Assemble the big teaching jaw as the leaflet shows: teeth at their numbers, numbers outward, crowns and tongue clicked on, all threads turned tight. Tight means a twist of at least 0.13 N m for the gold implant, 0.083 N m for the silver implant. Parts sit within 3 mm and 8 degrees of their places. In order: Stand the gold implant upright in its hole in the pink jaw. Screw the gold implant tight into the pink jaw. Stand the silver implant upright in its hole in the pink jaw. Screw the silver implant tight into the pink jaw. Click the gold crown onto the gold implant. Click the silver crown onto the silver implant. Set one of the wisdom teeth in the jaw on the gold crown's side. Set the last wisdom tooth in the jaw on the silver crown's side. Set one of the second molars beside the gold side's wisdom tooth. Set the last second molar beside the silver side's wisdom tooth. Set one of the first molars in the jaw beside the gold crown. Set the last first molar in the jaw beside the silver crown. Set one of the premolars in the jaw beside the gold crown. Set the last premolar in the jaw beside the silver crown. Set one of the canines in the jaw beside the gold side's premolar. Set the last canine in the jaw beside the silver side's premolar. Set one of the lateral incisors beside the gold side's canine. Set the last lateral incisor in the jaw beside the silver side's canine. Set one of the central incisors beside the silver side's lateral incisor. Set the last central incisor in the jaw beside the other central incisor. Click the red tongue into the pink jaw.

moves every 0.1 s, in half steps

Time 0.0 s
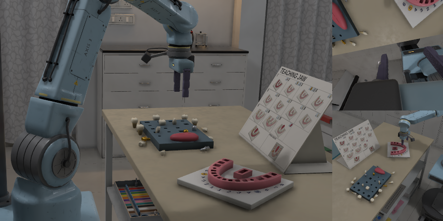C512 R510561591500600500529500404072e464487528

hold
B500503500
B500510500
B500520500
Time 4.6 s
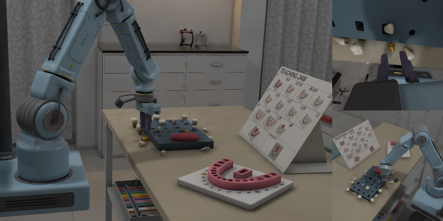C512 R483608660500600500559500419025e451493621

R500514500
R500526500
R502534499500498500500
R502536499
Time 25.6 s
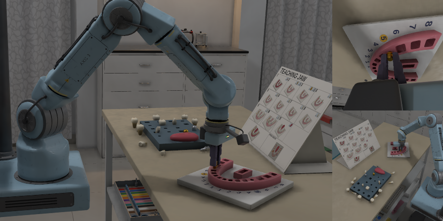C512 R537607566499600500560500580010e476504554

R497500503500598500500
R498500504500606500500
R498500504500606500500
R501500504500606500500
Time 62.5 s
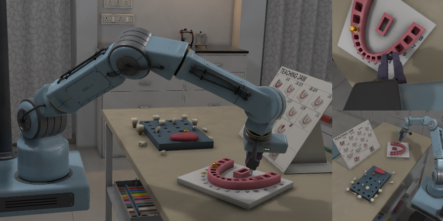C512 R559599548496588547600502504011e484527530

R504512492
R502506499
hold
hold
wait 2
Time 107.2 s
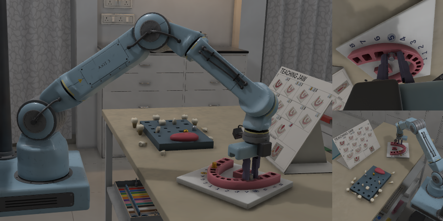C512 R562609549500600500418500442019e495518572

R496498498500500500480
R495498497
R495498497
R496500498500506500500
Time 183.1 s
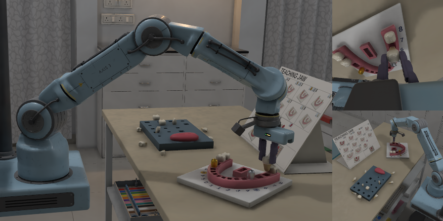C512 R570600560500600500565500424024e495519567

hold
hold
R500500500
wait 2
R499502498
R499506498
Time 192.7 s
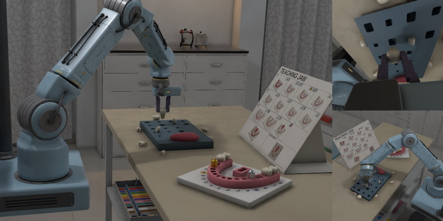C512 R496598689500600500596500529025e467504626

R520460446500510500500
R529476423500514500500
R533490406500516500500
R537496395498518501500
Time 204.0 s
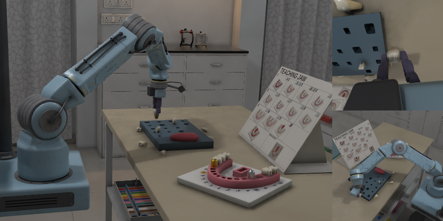C512 R494604711499600499459500591025e478523638

R512436477500514500500
R521440456500524500500e498460454
R528454437500534500500
R538472418500544500500
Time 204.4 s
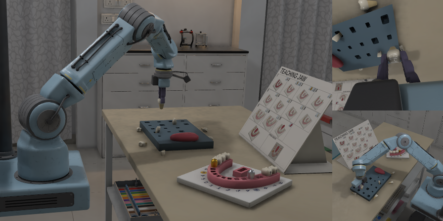C512 R499593700499600500479500598025e477514629

R540486408500550500500
R544494400500554500500
R545498399500554500500
R547500397500558500500
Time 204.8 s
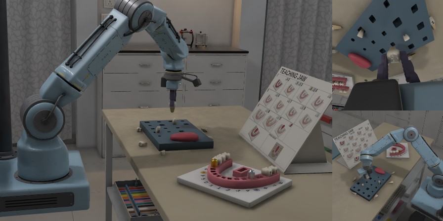C512 R509592678499600500520500598025e476506614

R547500397500558500500
R547500397500556500500
R545500399500554500500
R545500396498556501500
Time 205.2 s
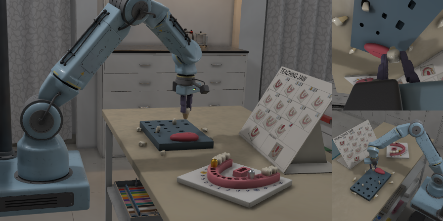C512 R519592656499600501559500580025e475500602

R545500399500554500500
R545500399499556498500
R545498399499556498500
R545500399500554500500
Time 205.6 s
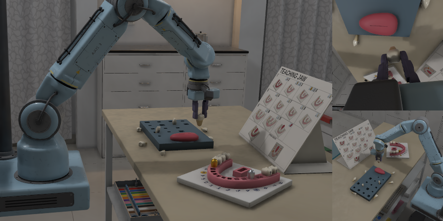C512 R529592634500600500587500549025e474498593

R545500396500556500500
R545500399500556500500
R547500397500556500500
R545500399500554500500
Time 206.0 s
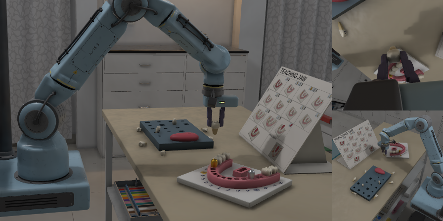C512 R539592611500600501600500508025e475498585

R544500397500556500500
R544500400500554500500
R545500399498556501500
R545500399498556501500
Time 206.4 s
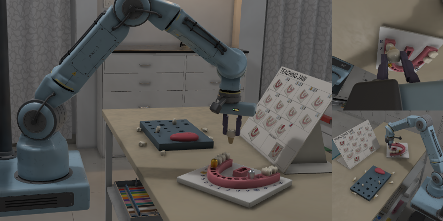C512 R549592589500600500594501466025e478501579

R544500400500554500500
R544502400499554498500
R544506400499554498500
R541514410500550500500
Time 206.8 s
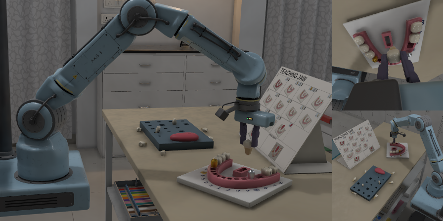C512 R559593568500600500572500431025e484506572

R535524423500542500500
R526530444500532500500
R518532459500522500500
R510526478499512498500
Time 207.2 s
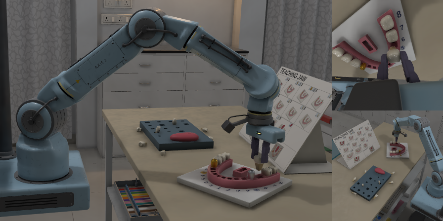C512 R565599556500600501556501417025e491514567

R504516492
R500508500500500500500
hold
hold
hold
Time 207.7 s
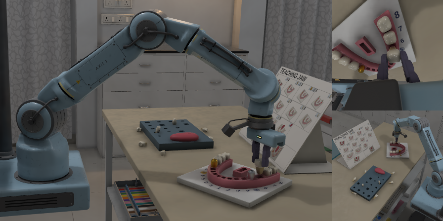C512 R565600556500600500555500416025e492515567

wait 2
R499504498499502498500
R497508500500504497500
R497510500500504497500
R499512498
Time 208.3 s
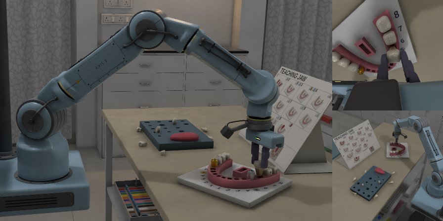C512 R564602556502600500553499415025e491515567

R500512500
R500512500
R500510500
R500510500
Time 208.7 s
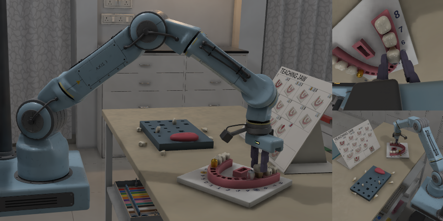C512 R564604556502600500553499415025e492516567

R500510500
R500512500
R500512500
R500510500
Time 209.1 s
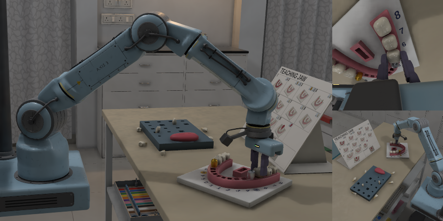C512 R564607556502600500553499415025e493517567

R498506501
hold
R500500500
hold
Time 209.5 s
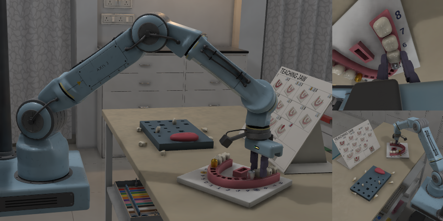C512 R564608556502600500553499415025e493517567

R500500500500500500510
R498500501500500500508
hold
hold
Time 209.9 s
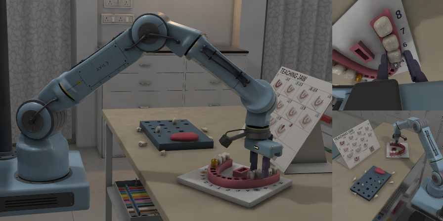C512 R564608556502600500553499415033e493517567

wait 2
R500492500
R498484501
R497470505
R491462511
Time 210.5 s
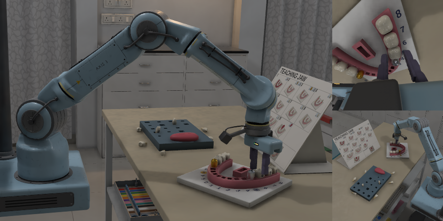C512 R564604556502600500553499415033e492515567

R478462524500496500500
R463470539500492500500
R447482561500488500500
R433494575500486500500
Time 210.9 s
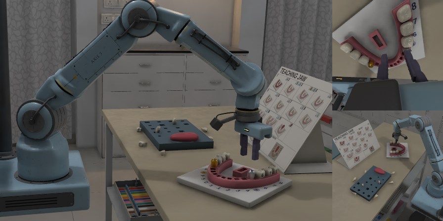C512 R556598565502600500558499418033e484506571

R427504581498486501500
R425506585498486501497
R425506585501486502500
R422506584501484502500
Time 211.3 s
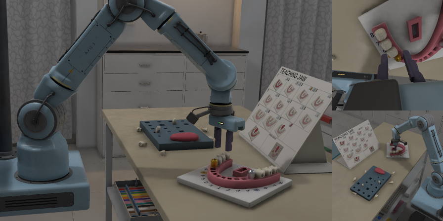C512 R540599583502600500566499425030e474498579

R421504586498484501500
R422504587498484501500
R423506586501486502500
R425506582501486502500
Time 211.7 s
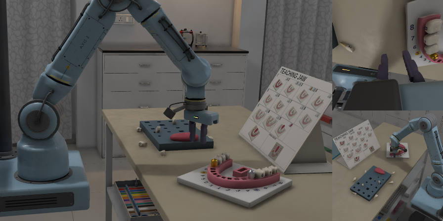C512 R522600601501600500574499433030e465492587

R422506587501484502500
R422506587500484500500
R422506584498486501500
R425506585500486503497
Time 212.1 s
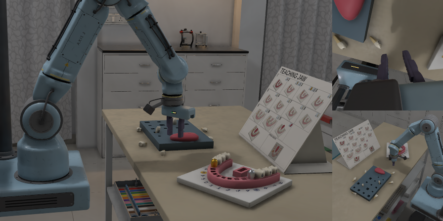C512 R505601619501600500581499442030e457489595

R425506585501484502500
R422506584500484500500
R428508579500486500500
R439514567501488502500
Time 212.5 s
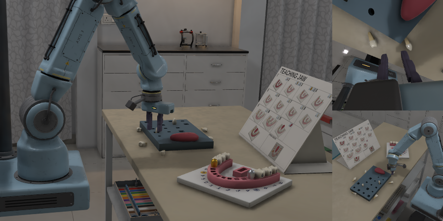C512 R489603637501600500587499451027e452488602

R455520552501490502500
R469522534
R484520519500498500500
R494514505
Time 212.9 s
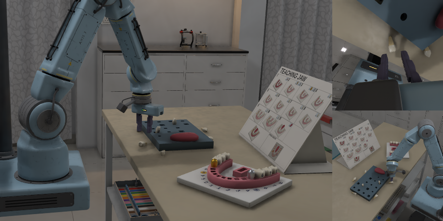C512 R481607645500600500590500456027e452489608

hold
hold
hold
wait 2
R501508502
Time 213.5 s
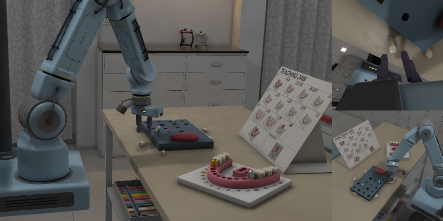C512 R481608645500600500590500456027e452489609

R501516502
R500526500
R500534500501500502500
R502536499
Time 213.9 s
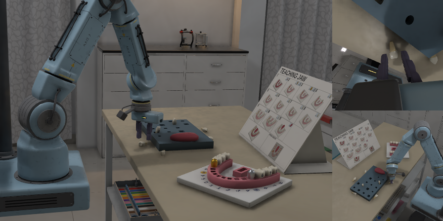C512 R481614645499600500590501456027e456492612

R502534499
R500526500
R500516500
R502508499
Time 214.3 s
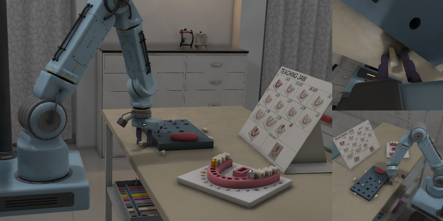C512 R481619645499600501590501456027e460495615

hold
R503500500
R502500499500500500487
hold
